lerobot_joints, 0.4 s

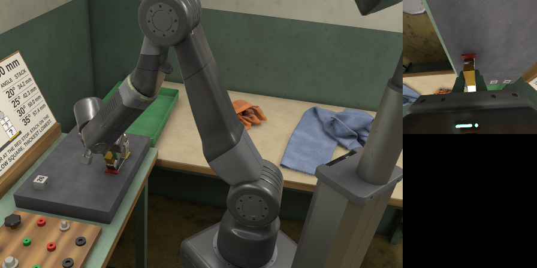R joints -38 37 106 -46 44 -60, 506 150 65, 34 -37 -87, 73 69 0, 22. Torso joints 498. Base. Camera -383 552 745, 65 -55 -52, -60 -80 8
{"j1.pos": -37.9, "j2.pos": 37.4, "j3.pos": 106.0, "j4.pos": -46.0, "j5.pos": 43.8, "j6.pos": -59.5, "grip.pos": 20, "t1.pos": 497.7, "forward.pos": 0.0, "left.pos": 0.0, "turn_left.pos": 0.0}

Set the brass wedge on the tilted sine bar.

{"j1.pos": -37.2, "j2.pos": 38.9, "j3.pos": 106.3, "j4.pos": -47.7, "j5.pos": 42.3, "j6.pos": -58.0, "grip.pos": 31, "t1.pos": 497.8, "forward.pos": 0.1, "left.pos": -0.1, "turn_left.pos": 0.0}
